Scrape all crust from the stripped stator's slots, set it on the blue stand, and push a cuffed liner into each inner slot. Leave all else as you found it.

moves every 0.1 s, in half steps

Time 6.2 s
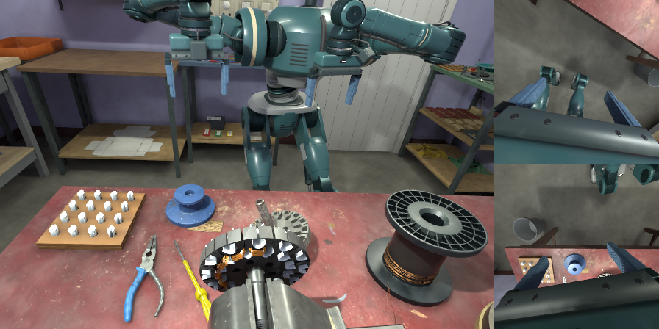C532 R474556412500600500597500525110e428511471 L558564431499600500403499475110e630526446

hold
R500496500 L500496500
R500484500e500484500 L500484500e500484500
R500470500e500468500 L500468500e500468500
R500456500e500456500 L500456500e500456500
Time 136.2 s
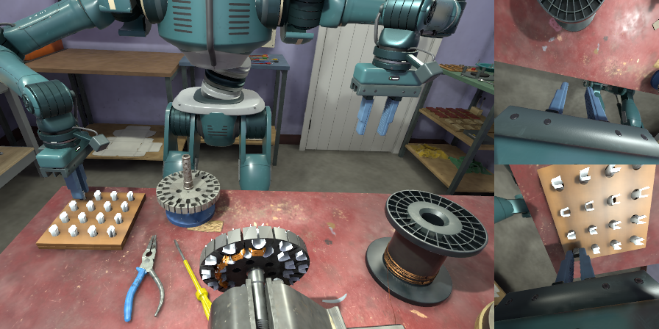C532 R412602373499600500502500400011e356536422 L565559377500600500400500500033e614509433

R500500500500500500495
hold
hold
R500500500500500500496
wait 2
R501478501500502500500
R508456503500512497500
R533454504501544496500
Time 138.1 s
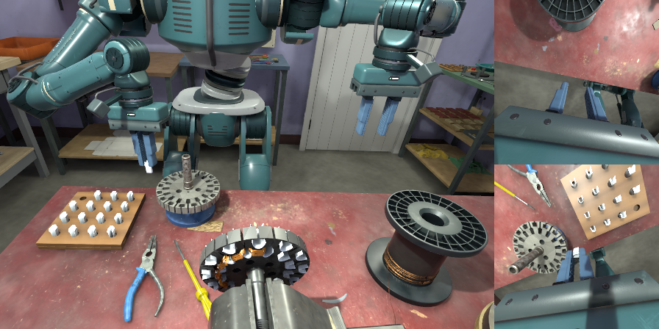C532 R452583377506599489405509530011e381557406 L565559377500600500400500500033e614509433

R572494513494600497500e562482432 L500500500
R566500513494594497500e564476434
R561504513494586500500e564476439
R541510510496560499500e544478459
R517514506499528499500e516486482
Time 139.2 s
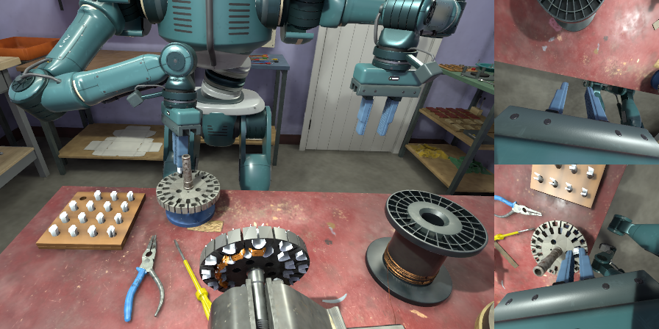C532 R467585380496599483448512584011e397551390 L565559377500600500400500500033e614509433

R503516500e497494497
R504514501e496488493
R503508503e497486492
R501504504503500497500e493492496
R499502504507500496500
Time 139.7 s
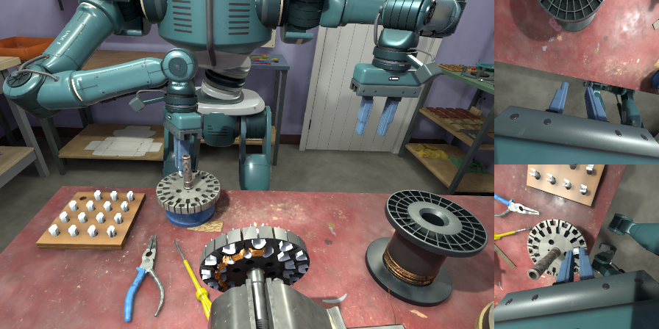C532 R467588381497599484448512585011e396549388 L565559377500600500400500500033e614509433

R497504500517500494500
R499504496525500494500
R499504496520500497500
R500504497
hold
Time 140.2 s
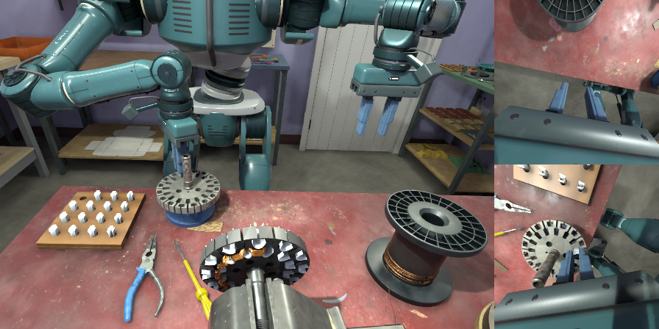C532 R467588380500600498448502586011e394549389 L565559377500600500400500500033e614509433

hold
R500506500503500500500
R499514499504500499500
R499518499504500499500
R499518499
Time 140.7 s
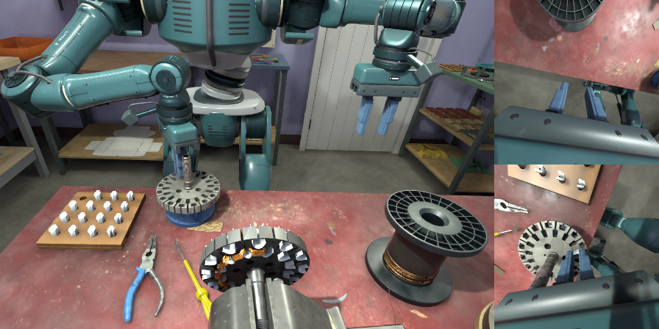C532 R467591380500600500448500585011e394550390 L565559377500600500400500500033e614509433

hold
R500504500500500500510
R500500500500500500509
hold
hold
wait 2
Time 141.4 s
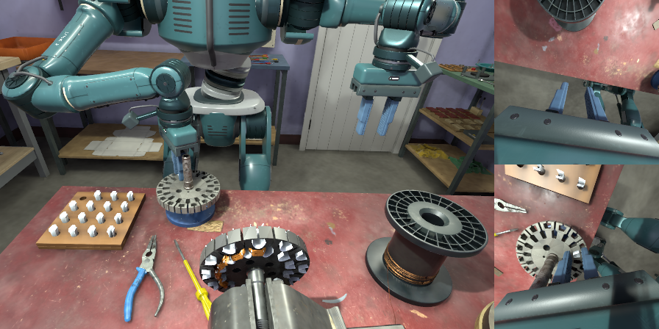C532 R467592380501600500448500586020e393550390 L565559377500600500400500500033e614509433

R487478496500482500500
R472460491500462500500e470452484
R448466484500432500500e443432489
R429488480500408500500e428436507
R421504477500396500500
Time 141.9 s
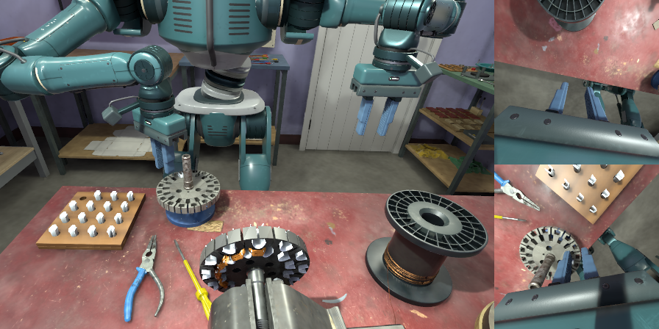C532 R457586377500600500416500554020e383539389 L565559377500600500400500500033e614509433

R421508477500392500500
R422514476501392501500
R424518474501394501500
R424522477500394500500
R424522477500392500500
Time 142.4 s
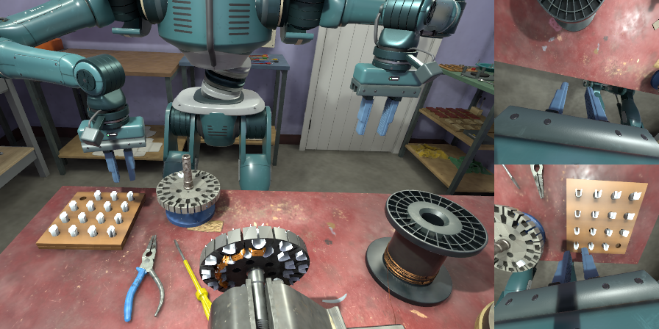C532 R437590371500600501408500462020e367530399 L565559377500600500400500500033e614509433

R421522477500390500500
R422522476500392500500
R424522477500396500500
R429520480500402500500
R446514483499422501500
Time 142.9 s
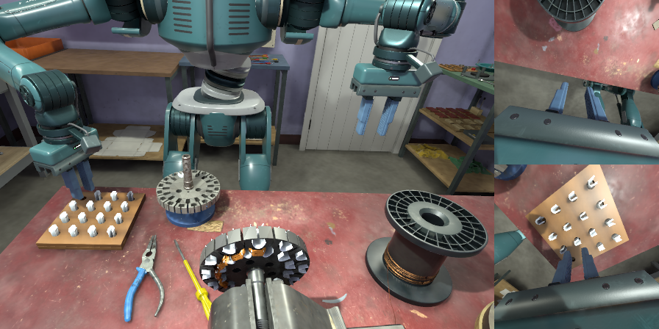C532 R417596365500600501477501403020e358524409 L565559377500600500400500500033e614509433

R463510489499448501500
R483504494500474500500
hold
R500500500
R500500500500500500500
hold
R500502500
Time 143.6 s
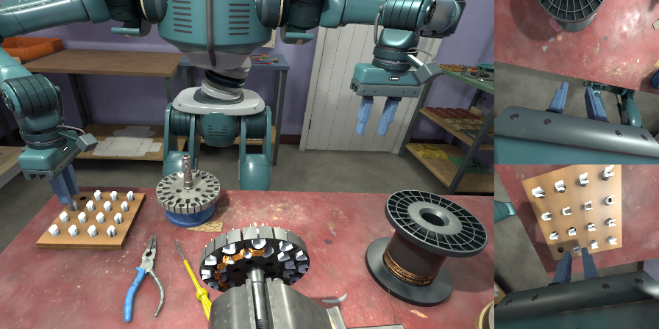C532 R412597364500600500502500400020e356523411 L565559377500600500400500500033e614509433

R503512500
R503522500
R501524499
R499516499
R500508500
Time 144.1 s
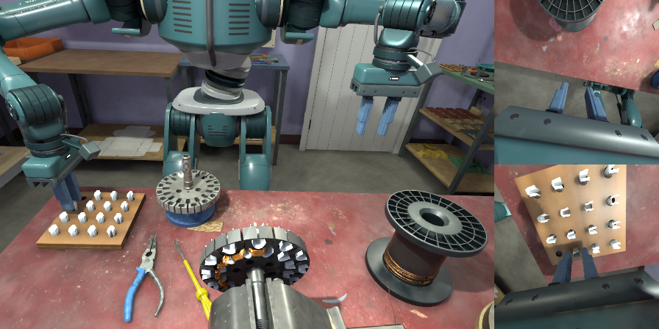C532 R412602364500600500502500400020e357525411 L565559377500600500400500500033e614509433

hold
hold
R500500500500498500492
hold
R500500500500500500493
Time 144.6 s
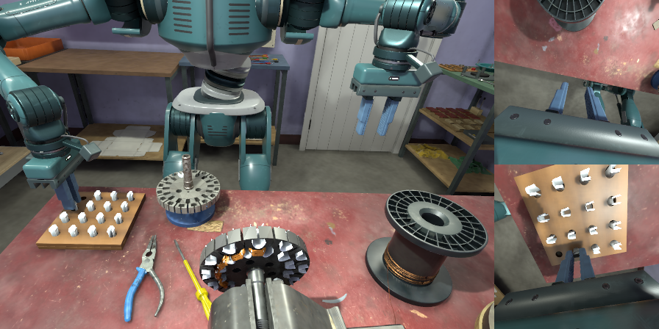C532 R412602364500600500503500400012e357525411 L565559377500600500400500500033e614509433

R500500500500500500495
hold
hold
hold
hold
R501476501500504500500
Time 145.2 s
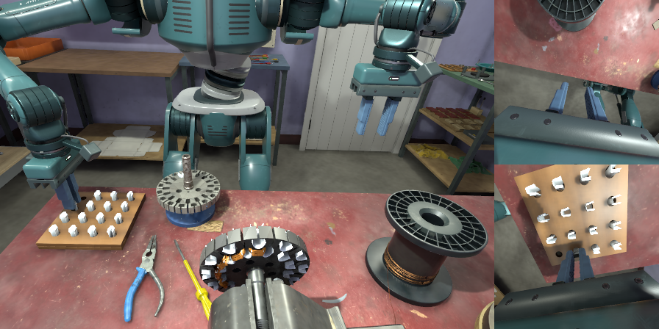C532 R412602364500600500502500400011e357525411 L565559377500600500400500500033e614509433

R510456504500512500500
R535452510500544497500
R562462517503576494500
R581468521504596493500e524510468
R585472523503604492500e524510468
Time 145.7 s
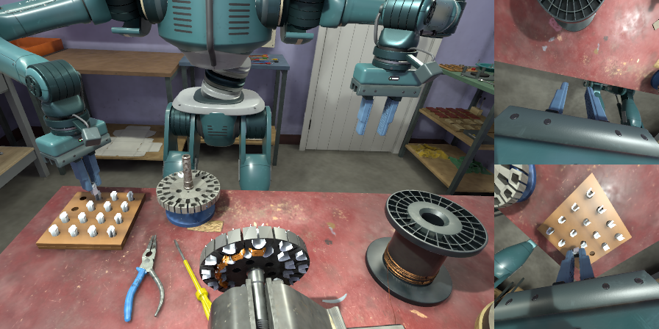C532 R426591367504600501447503415011e359525407 L565559377500600500400500500033e614509433

R586472521500606492500
R583474521500604492500
R583472521499604490500
R585474520497606492500
R583480521496606493500
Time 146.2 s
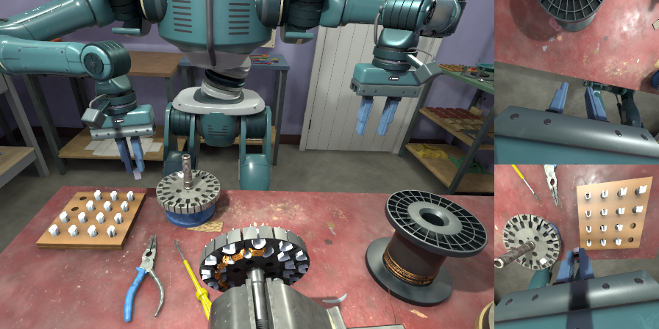C532 R448584373509599492401508493011e369531398 L565559377500600500400500500033e614509433

R582488523494604494500
R576496523493598496500
R566504521493584499500
R540512514496554499500
R514514506499524499500
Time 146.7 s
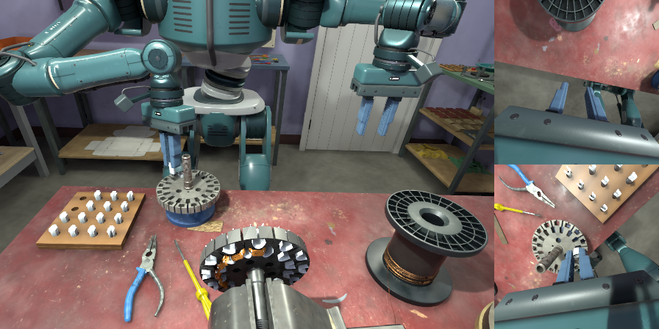C532 R464584377502599483419512557011e388542388 L565559377500600500400500500033e614509433

R500510500
hold
hold
hold
R501508501
R501518501499502499500
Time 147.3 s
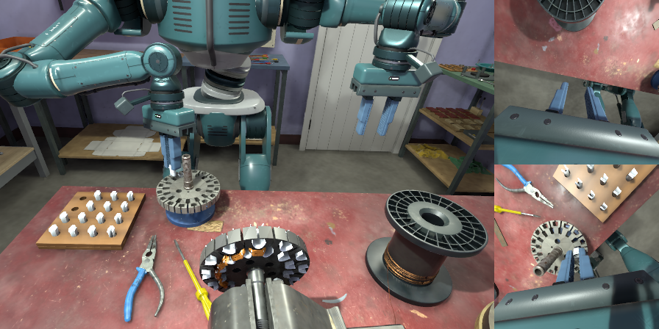C532 R464586377503599483420512558011e388543389 L565559377500600500400500500033e614509433

R503516503
R501506504
R500502503504500499500
R499502501510500499500
R499504499520500503500
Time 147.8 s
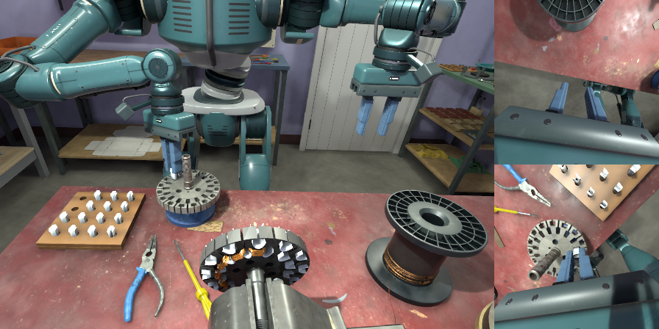C532 R464588378504599485420512559011e387544390 L565559377500600500400500500033e614509433

R501506496525500506500
hold
R500502497506500500500
R500500500500500500500
hold
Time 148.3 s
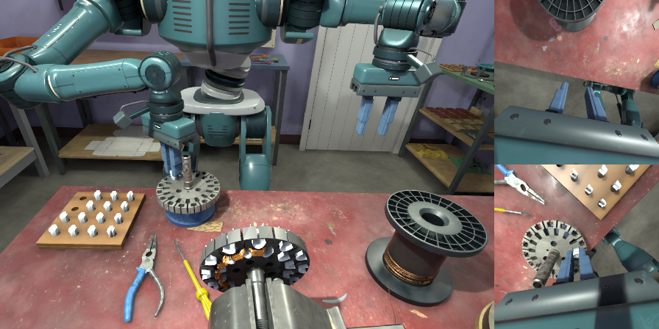C532 R464589377501600497420502560011e389544389 L565559377500600500400500500033e614509433

R500500500
hold
R500506497503500500500
R500514497506500500500
R501518499
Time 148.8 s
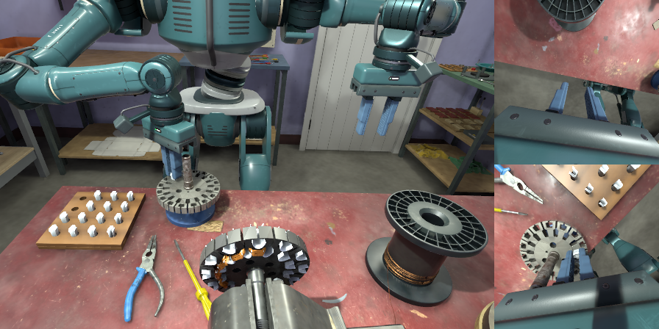C532 R464590377501600500420501560011e390545389 L565559377500600500400500500033e614509433

R500516500
R500510500
R500504500500500500510
R500502500500500500509
R500500500
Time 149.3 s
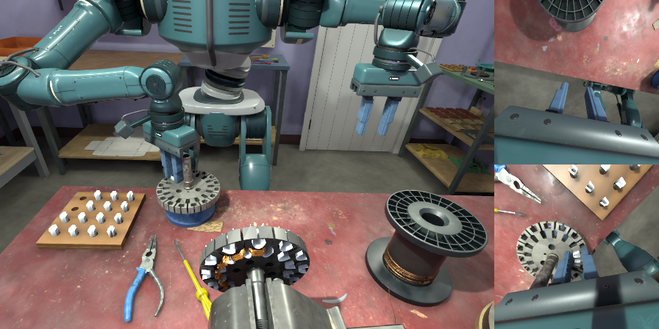C532 R464592377501600500420501560020e390545389 L565559377500600500400500500033e614509433

hold
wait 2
R486478494500482500500e487476493
R469458486500462500500
R443468474500432500500
R422492467501408501500
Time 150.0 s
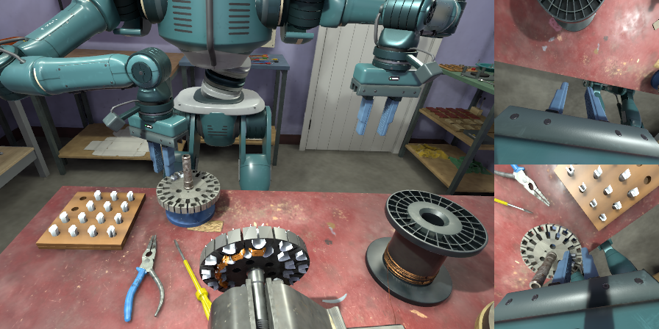C532 R458587374501600500407501536020e383539389 L565559377500600500400500500033e614509433

R412508463501394501500
R412516460500390500500
R414520462500390500500
R414524462499390501500
R414524462500392500500
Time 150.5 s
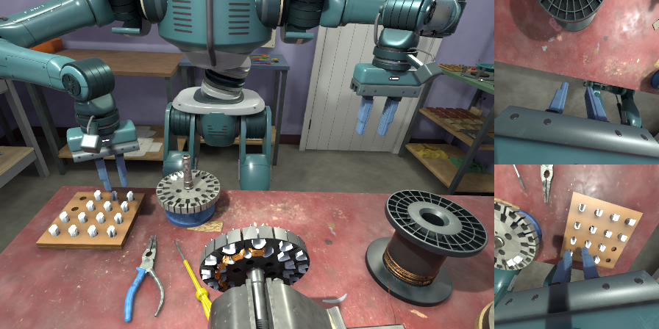C532 R435591364500600500418500443020e368530398 L565559377500600500400500500033e614509433

R414524462500390500500
R417524462500392500500
R424524466499400501500
R442516476500426500500
R462510484500452500500
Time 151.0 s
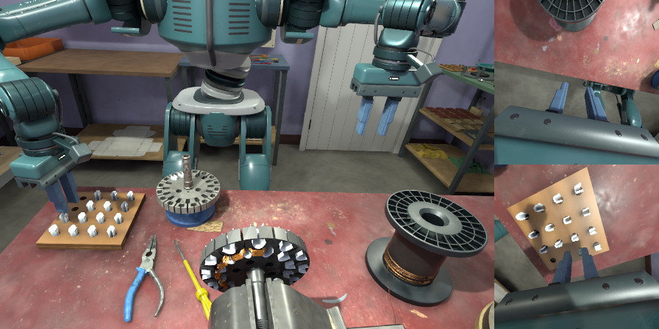C532 R414597356500600501491501400020e360525406 L565559377500600500400500500033e614509433

R483504491500476500500
R494502497e497492500
hold
hold
R501512501
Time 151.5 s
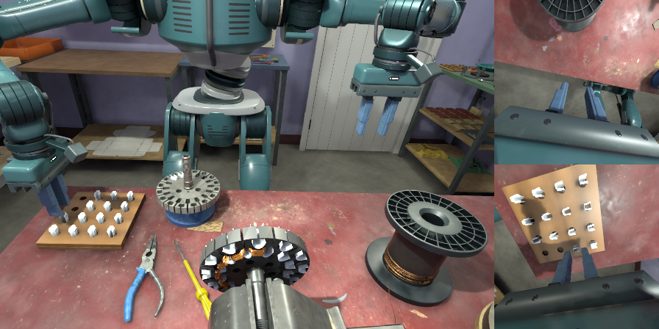C532 R412597354500600500502500400020e360524406 L565559377500600500400500500033e614509433

R501524501
R501524501
R501516499
hold
hold
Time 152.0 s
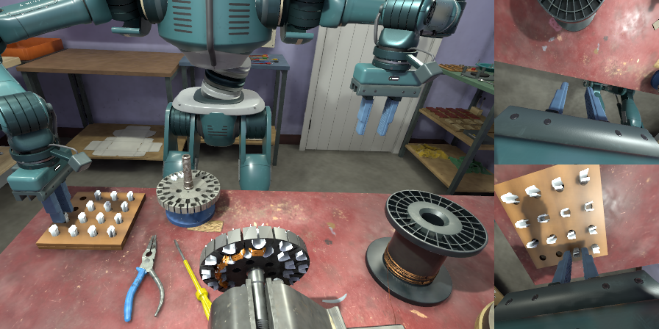C532 R412602355500600501502501400020e361526405 L565559377500600500400500500033e614509433

hold
R500500500499500499492
hold
R500500500500500500494
R500500500501500501495
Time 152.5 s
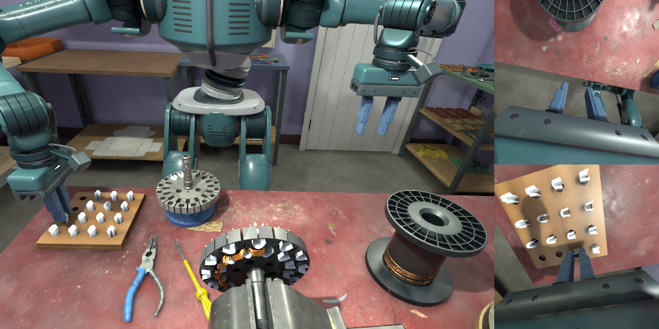C532 R412602355500600500502500400011e361526406 L565559377500600500400500500033e614509433

hold
hold
hold
hold
R501476501499502499500
R510454504499510499500
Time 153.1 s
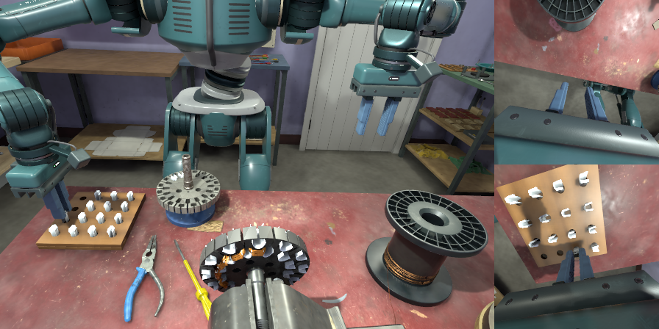C532 R412599355501600500500500400011e360525406 L565559377500600500400500500033e614509433

R541450516503542497500
R573460528506576494500
R592466536504596493500
R595468538503604492500
R596470537501604490500
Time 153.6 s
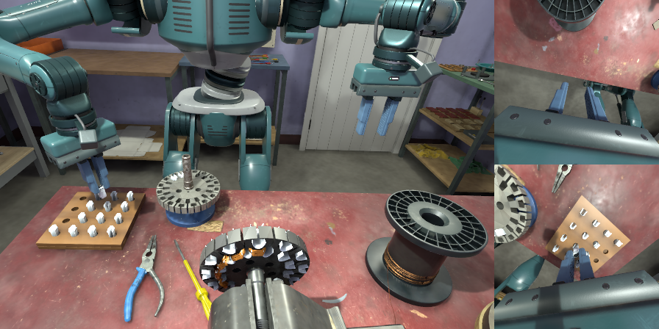C532 R433588362507600500432504426011e364527402 L565559377500600500400500500033e614509433

R593470534500600489500e533516470
R593472534499600490500e538516465
R592476536496600490500e550526462
R588488534494596492500
R578500533494588494500
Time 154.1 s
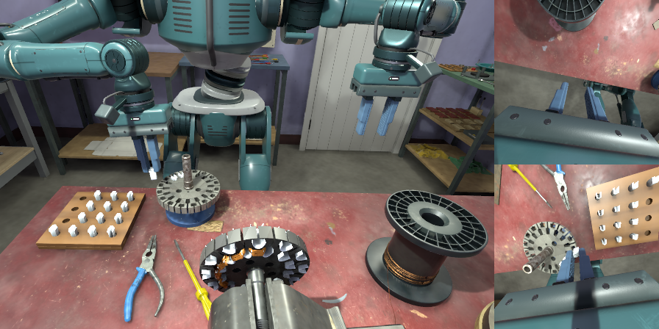C532 R457583371510599488401511505011e375533392 L565559377500600500400500500033e614509433

R551508523496560496500
R521514510499528499500
R504512501
hold
hold
hold
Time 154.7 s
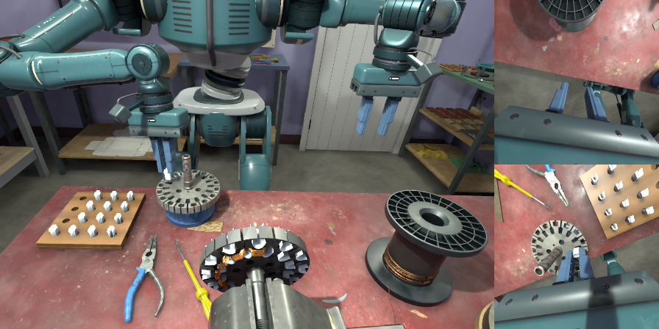C532 R462585373508599485404512524011e382538389 L565559377500600500400500500033e614509433

R500510500499500499500
R500518500500500497500
R500514503
R499506504
R497502503503500500500
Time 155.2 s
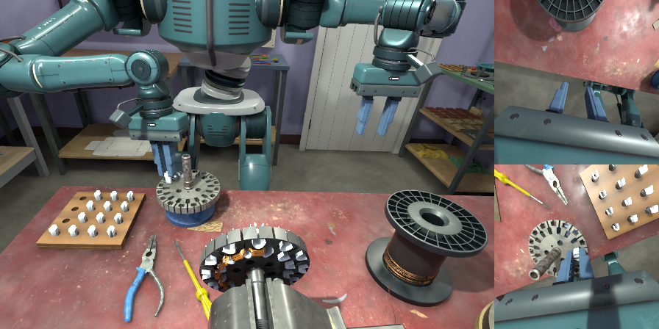C532 R461587374510598485404513524011e382540391 L565559377500600500400500500033e614509433

R497504500508500503500
R500504497517500509500
R503506494520500514500
R503506497514500511500
R501502499
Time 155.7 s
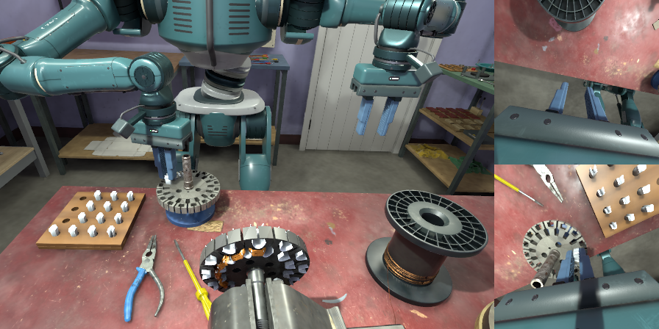C532 R462589373503600497403503525011e386539387 L565559377500600500400500500033e614509433

hold
R499498499500500500500
hold
R500502500
R501508499501500501500
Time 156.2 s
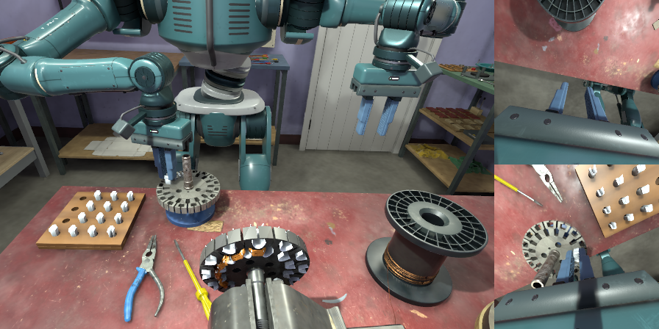C532 R462589373502600498403503525011e386539387 L565559377500600500400500500033e614509433

R501514499504500501500
R501516499504500501500
R500516500
R500510500
R500504500500500500510
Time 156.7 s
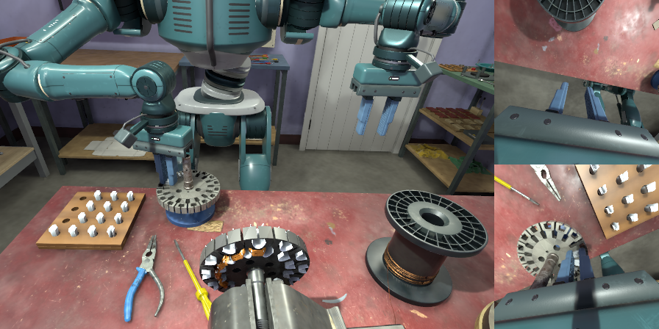C532 R462592373501600500403501525011e387541387 L565559377500600500400500500033e614509433

R500502500500500500509
hold
hold
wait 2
R484478490500484500500
R465460479500462500500
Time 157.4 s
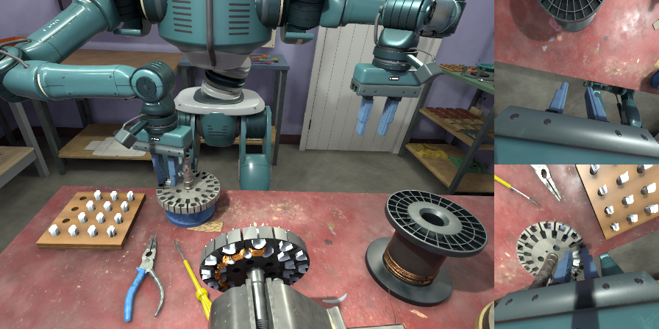C532 R461591372501600500402501521020e386540387 L565559377500600500400500500033e614509433

R435470463500434500500
R415496455500410500500
R403514447500398500500
R404522446499396501500
R404526446499394501500e455462528
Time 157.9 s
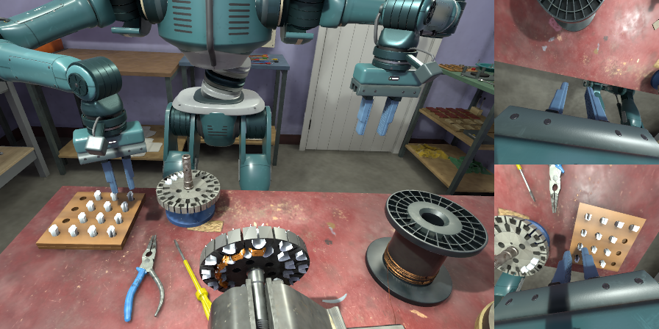C532 R439590360501600500416501446020e372530394 L565559377500600500400500500033e614509433

R405526447499396501500e460462525
R404524446500396500500
R410526449500398500500
R427520457499416501500
R449514472499442501500
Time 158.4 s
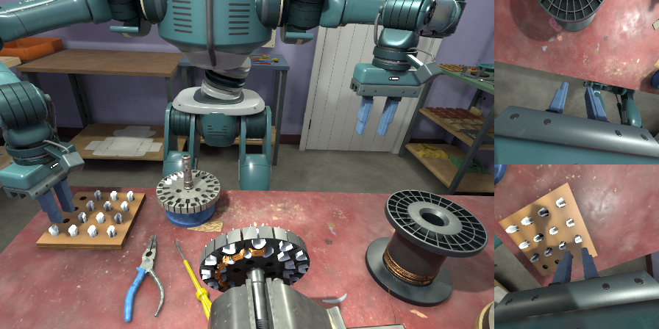C532 R416596348500600500488500401020e364524400 L565559377500600500400500500033e614509433

R473506484500468500500
hold
R499500499
hold
hold
R500510500
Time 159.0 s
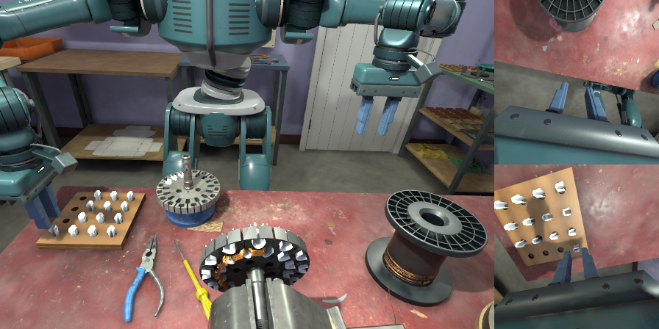C532 R412597346500600500502500400020e364524400 L565559377500600500400500500033e614509433

R501524501
R501528501
R500520500
R500510500
hold
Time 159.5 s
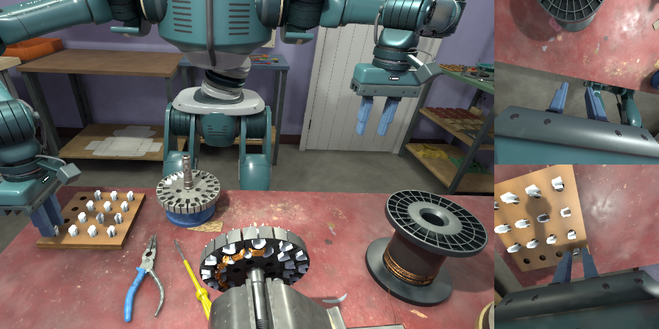C532 R412602346500600500502500400020e365526400 L565559377500600500400500500033e614509433

hold
R500500500500500500492
hold
hold
R500500500500500500495
hold
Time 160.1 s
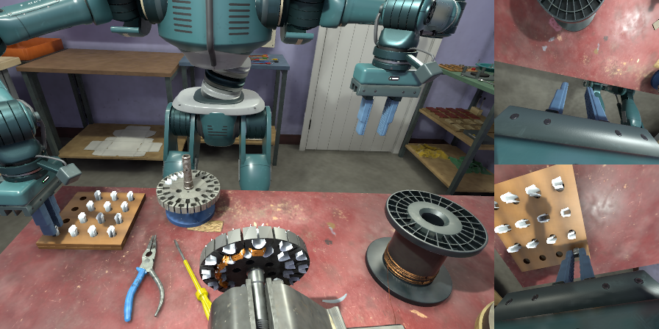C532 R412602346500600500502500400011e365526400 L565559377500600500400500500033e614509433

hold
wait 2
R504474501500502500500
R514450506500512500500
R551446526501544496500
R590456545506576492500
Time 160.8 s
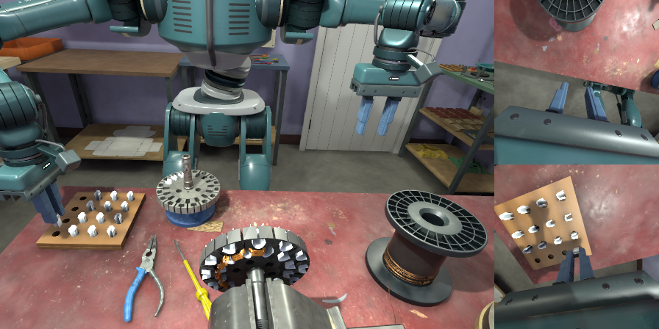C532 R417594348501600500487500401011e364524400 L565559377500600500400500500033e614509433

R610462554506592489500
R613464554506598489500e524508476
R613464554503598489500e531526477
R612466553500596489500e541548479
R607478551497594489500e548554477
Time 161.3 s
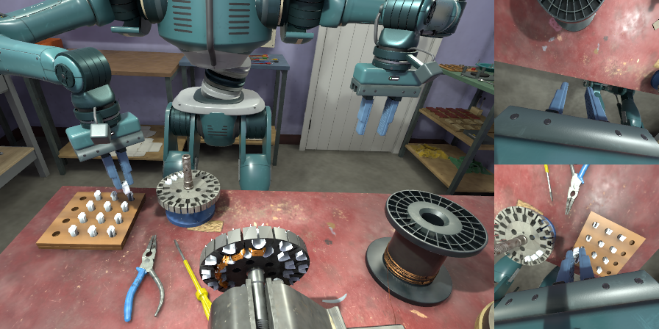C532 R446584362511599497417508444011e372530394 L565559377500600500400500500033e614509433

R599492548496588490500
R568504534497562492500
R530512516499528496500
R506512503
R500506500500502500500
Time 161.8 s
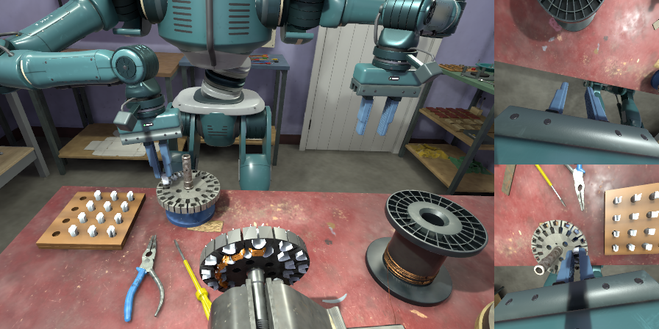C532 R461585369514598489402512485011e380538391 L565559377500600500400500500033e614509433

hold
hold
R500510500
R500518500501500499500
R500516503
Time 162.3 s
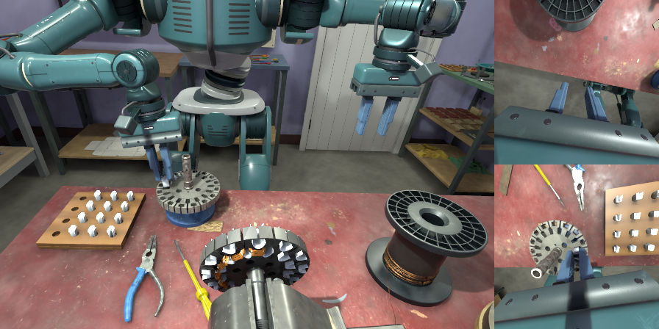C532 R461587369514598490402513486011e380538391 L565559377500600500400500500033e614509433

R497508503
R497504503504500501500
R497502500508500506500
R500504497513500516500
R503506497513500521500
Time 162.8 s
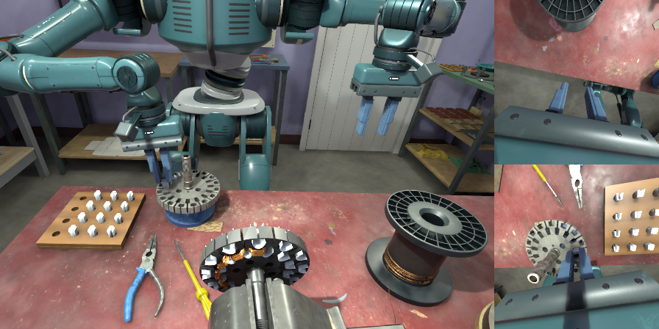C532 R461588369510599495401509487011e383539389 L565559377500600500400500500033e614509433

R503506497508500517500
hold
hold
hold
R501506499501500501500
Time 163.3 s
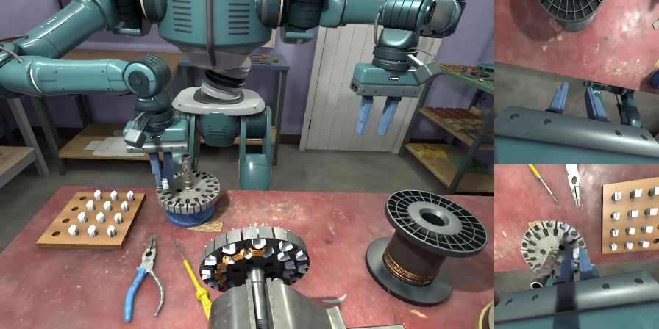C532 R461589369502600499401502487011e387538387 L565559377500600500400500500033e614509433

R501514499503500503500
R501518499503500503500
R501516499
R500510500
R500504500500500500510
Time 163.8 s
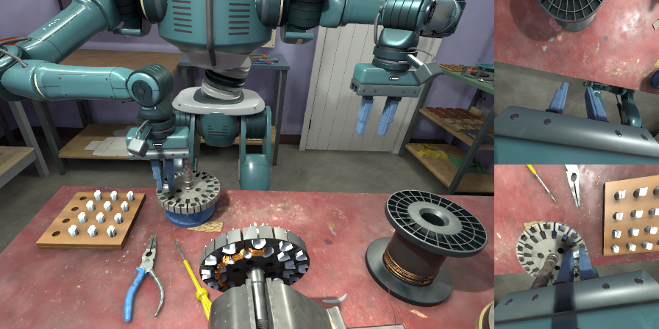C532 R461592368501600501401501487011e388540387 L565559377500600500400500500033e614509433

R500502500500500500509
hold
hold
hold
hold
R483478503500484500500
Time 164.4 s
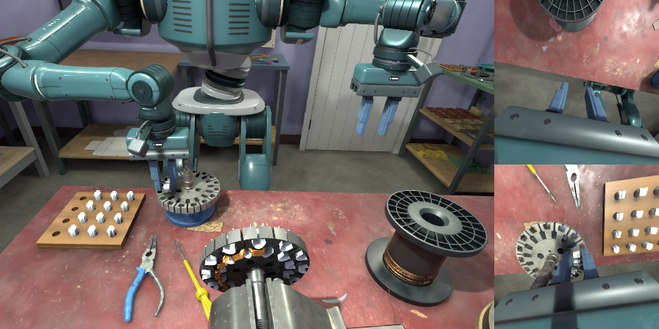C532 R461592369501600501401501486020e388540387 L565559377500600500400500500033e614509433

R462460504500462500500
R429472505500430500500
R404500508500404500500
R392524511500392500500
R395534511500390500500
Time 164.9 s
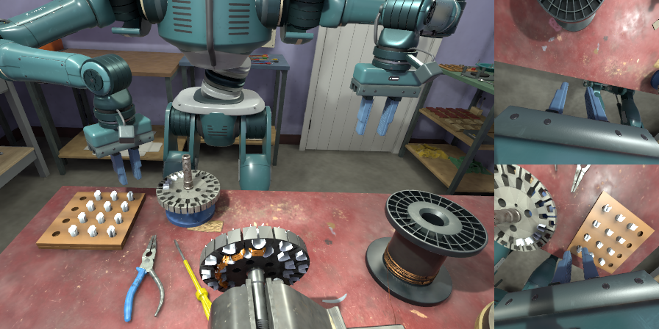C532 R439590371500600500437500422020e371531395 L565559377500600500400500500033e614509433

R398538511500392500500
R408534510500402500500
R428526507499426501500
R453518504499452501500
R479508501501474501500
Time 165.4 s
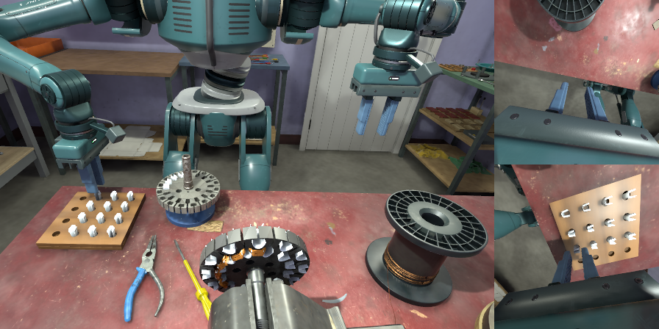C532 R421598373500600500500500400020e358526410 L565559377500600500400500500033e614509433

R494502500
hold
R500500500
R500502500
R503512500e501498496
R503524500500502500500
